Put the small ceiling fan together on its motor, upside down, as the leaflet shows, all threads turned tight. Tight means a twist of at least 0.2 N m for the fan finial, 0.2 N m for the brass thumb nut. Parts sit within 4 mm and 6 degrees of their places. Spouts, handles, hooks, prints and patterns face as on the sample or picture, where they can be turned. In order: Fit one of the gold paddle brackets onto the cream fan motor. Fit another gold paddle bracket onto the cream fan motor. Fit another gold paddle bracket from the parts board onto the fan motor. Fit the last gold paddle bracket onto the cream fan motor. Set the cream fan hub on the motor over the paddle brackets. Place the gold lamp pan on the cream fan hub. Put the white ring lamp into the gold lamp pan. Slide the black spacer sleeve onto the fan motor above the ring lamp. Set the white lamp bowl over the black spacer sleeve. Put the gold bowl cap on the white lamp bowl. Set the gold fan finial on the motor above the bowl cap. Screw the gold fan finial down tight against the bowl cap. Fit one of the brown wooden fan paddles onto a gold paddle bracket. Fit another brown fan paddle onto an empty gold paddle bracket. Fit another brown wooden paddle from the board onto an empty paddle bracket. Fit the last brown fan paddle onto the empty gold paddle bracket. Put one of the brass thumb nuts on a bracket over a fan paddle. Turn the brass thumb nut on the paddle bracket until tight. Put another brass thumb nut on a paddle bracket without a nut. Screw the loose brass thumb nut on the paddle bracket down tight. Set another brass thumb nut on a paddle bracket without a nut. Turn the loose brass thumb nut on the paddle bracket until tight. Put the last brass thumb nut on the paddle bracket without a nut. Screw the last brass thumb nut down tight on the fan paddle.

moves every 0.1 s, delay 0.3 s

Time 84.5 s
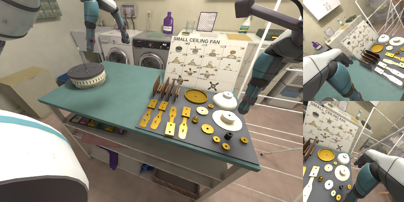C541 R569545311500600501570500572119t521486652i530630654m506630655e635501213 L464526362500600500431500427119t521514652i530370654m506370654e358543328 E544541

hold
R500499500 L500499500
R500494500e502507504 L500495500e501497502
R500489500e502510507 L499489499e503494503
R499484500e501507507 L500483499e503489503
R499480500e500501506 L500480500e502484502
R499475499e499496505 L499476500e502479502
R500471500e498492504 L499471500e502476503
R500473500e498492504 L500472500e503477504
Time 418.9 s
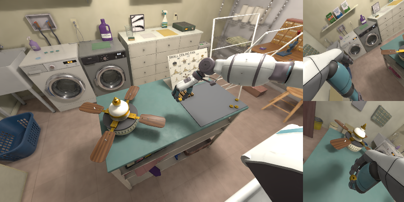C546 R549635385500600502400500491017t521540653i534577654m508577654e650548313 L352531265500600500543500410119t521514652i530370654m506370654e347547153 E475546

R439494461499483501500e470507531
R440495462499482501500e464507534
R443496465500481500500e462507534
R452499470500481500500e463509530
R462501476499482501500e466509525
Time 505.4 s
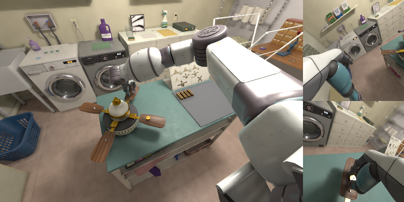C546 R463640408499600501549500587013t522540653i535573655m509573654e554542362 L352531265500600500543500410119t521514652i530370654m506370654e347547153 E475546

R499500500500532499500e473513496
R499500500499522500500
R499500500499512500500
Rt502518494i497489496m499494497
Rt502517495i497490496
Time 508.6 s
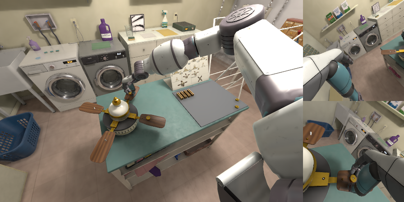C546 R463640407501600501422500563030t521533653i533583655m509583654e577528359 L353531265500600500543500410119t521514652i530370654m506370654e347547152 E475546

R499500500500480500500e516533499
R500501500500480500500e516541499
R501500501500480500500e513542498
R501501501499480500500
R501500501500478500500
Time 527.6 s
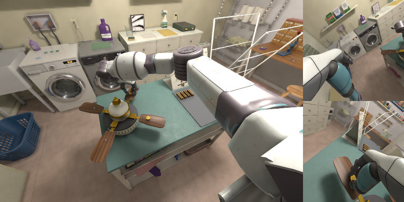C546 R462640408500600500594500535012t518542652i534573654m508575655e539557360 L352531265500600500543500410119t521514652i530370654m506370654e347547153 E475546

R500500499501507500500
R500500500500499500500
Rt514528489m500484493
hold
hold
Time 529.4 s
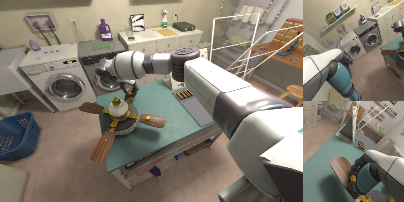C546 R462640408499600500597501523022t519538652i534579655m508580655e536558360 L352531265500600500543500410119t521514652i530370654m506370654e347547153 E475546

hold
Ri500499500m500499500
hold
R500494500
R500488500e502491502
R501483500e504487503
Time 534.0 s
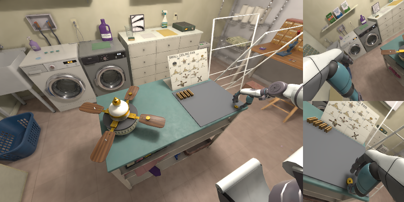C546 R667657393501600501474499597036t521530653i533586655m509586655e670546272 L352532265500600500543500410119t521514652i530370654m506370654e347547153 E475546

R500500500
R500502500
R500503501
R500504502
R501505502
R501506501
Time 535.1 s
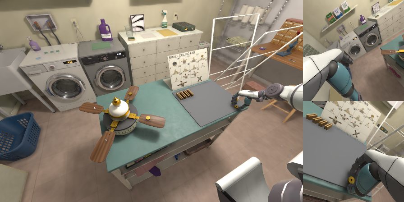C546 R667661394501600500475500597036t521530653i533586655m509586655e669546275 L352532265500600500543500410119t521514652i530370654m506370654e347547153 E475546

R500503501
R500503500
hold
R500500500
hold
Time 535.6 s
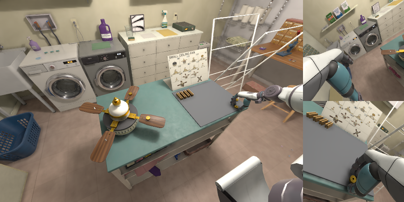C546 R667663394501600500475500597036t521530653i533586655m509586655e668547276 L352532265500600500543500410119t521514652i530370654m506370654e347547153 E475546

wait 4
Rt500503500i500497500m500497500
Rt500505500i500495500m500494500
Rt500505500i500495500
Rt500505500i500494500m500494500
Rt500504500i500494500m500494500
Rt500504500i500494500m500494500
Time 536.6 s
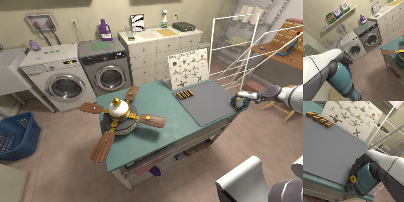C546 R667664394501600500474500597031t521532653i533584655m509584655e668547276 L352532265500600500543500410119t521514652i530370654m506370654e347547153 E475546

Rt500499500i500494500m500494500
Ri500494500m500499500
Ri500494499m500500499
Ri500494499
Rt500505499i500499499m500497499
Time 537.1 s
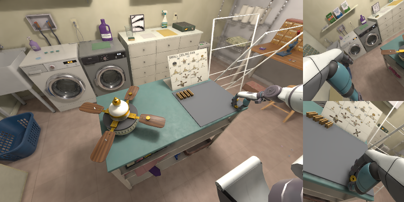C546 R667664394501600500475500597019t522536654i533575655m509576655e668547276 L352532265500600500543500410119t521514652i530370654m506370654e347547153 E475546

Rt501509498i499499499m500496499
R500499500t501508498
R500497500i499498499
R500493500t501507499i500496499m500496499
R500487499
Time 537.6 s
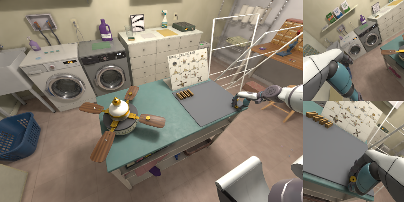C546 R667664394501600500474500597017t521535653i534571654m509574654e668547276 L352532265500600500543500410119t521514652i530370654m506370654e347547153 E475546

R500483499
R500485499
R500489500
hold
R500498501500499500500
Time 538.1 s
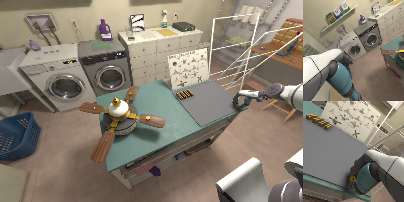C546 R667659394501600501474500597016t521536653i534571654m509574655e669546274 L352532265500600500543500410119t521514652i530370654m506370654e347547153 E475546

hold
R500500500
hold
R498496501
R495491504500499500500
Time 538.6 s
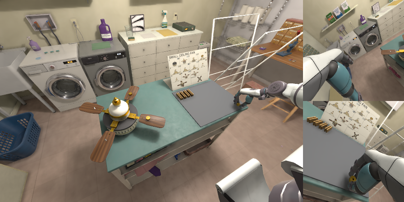C546 R667656394501600501474500596016t521536654i534571654m509574655e669545272 L352532265500600500543500410119t521514652i530370654m506370654e347547153 E475546

R484487508500493499500
R470486513500486499500
R453486515500480500500
R441487515500478500500
R433488513500479500500t501508498m499496498
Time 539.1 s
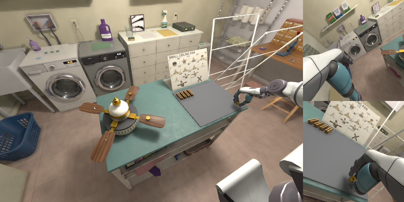C546 R664653395501600501471500596016t521536654i534571654m509574655e669545273 L352532265500600500543500410119t521514652i530370654m506370654e346547153 E475546

R429489510500480500500t501509498m499495498
R428491507500482500500i499496499
R428491505500483501500t501509498m500495498
R428492504500483501500
R428492503500484501500t501510498
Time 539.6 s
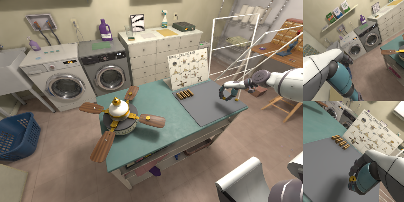C546 R635647402502600502439500579016t522536653i534571654m509573654e666545283 L352532265500600500543500410119t521514652i530370654m506370654e347547153 E475546

R428493502500484500500
R428493501500485500500
R428493500500485500500t501507498m500496498
R428493499500486501500i499496499e479496536
R429493498500486501500e476494537
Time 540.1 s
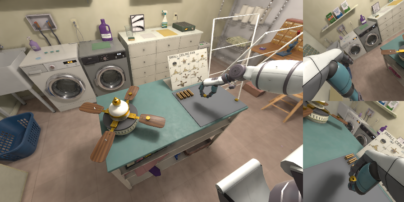C546 R598643405502600502419500558015t522537653i534571655m509573654e660544297 L352532265500600500543500410119t521514652i530370654m506370654e347547153 E475546

R428492498500486501500e473493538
R427494497500485500500m500497499e469495540
R428495496500486500500i499497499e467495539
R428495495500486501500e464495539
R428494495500486501500e461496538
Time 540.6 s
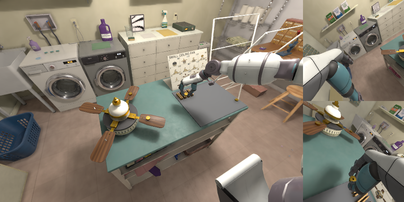C546 R565640405501600503408500538016t522536653i534571655m509573654e649541315 L352532265500600500543500410119t521514652i530370654m506370654e347547153 E475546

R428494494501486501500e458497537
R428494493501486500500e455498536
R429495492500486500500i499496498m500496498e452499535
R429495492500485500500i499496499e450501533
R428495492500485501500e447501531
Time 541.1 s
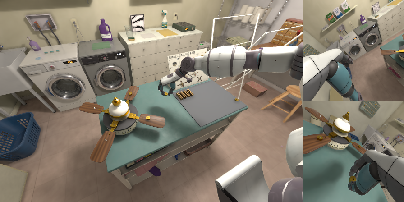C546 R525637403500600503401499511016t522536653i534572655m509573654e630539335 L352532265500600500543500410119t521514652i530370654m506370654e347547153 E475546

R428495490500485501500e445502528
R429495490500486501500t501508498e443504525
R429494489501485500500t501509498i499495498e441505522
R429496488501485500500t501510498m499495498e439507520
R429496487501484501500e436508517
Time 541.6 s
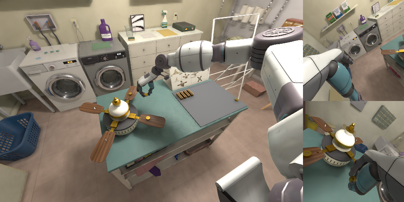C546 R488635398499600503401499485016t522536653i534571655m509573654e604539351 L352532265500600500543500410119t521514652i530370654m506370654e347547153 E475546

R430496486500483501500e434509513
R430495484500483501500e432509509
R430497482501482500500e429511505
R431498480501481500500e426513500
R433497478501478501500e424512495
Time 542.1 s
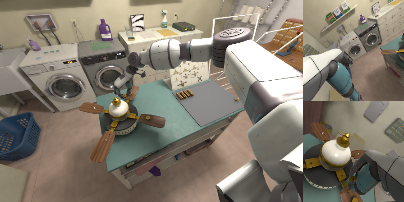C546 R452632392498600503409499459015t522536653i534571655m509573654e572543361 L352532265500600500543500410119t521514652i530370654m506370654e347547153 E475546

R436497476501477501500e424511490
R448501474501477500500e432512488
R463501477501478500500e445509487
R480504482500484500500e466507490
R492506488500491501500e483505495
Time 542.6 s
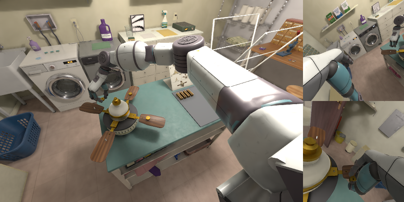C546 R418631382496600502429499429015t522536653i534571655m509573654e534549360 L352532266500600500543500410119t521514652i530370654m506370654e347547153 E475546

R499511494
R501511499501499500500
R500509500
hold
hold
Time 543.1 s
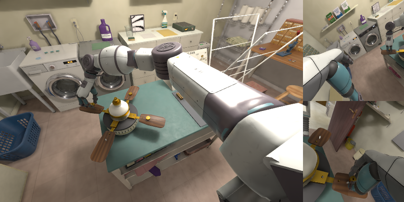C546 R407634374495600502448499414015t522536653i534571655m509573654e518553356 L352532265500600500543500410119t521514652i530370654m506370654e347547153 E475546

hold
hold
hold
hold
R500501501498500499500
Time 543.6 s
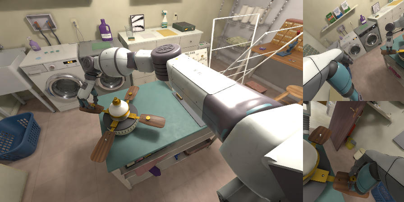C546 R407636374495600502449500414015t522536653i534571655m509573654e517554356 L352532265500600500543500410119t521514652i530370654m506370654e347547153 E475546

R500502501497500498500
R500504501497500497500
R499505500
R499505500
R500505501500500499500
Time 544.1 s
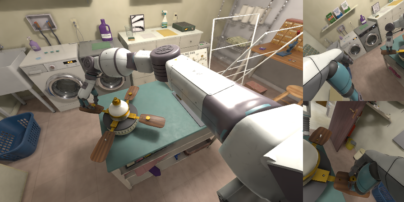C546 R407637374497600500449498414015t522536653i534571655m509573654e516555355 L352532266500600500543500410119t521514652i530370654m506370654e347547153 E475546

R501505501
R501506500
R500506500
R500505501t500508498m500496498
Rt500506499i499496499m500497499
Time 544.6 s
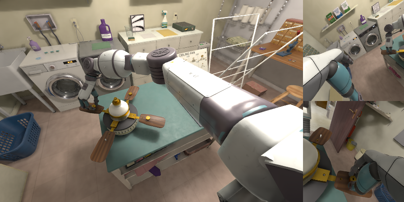C546 R407639375499600499449498414015t522537653i534571655m509573654e513557354 L352532266500600500543500410119t521514652i530370654m506370654e347547153 E475546

R500500500
Rt500507498i499495498m500496498
Rt500508498
hold
hold
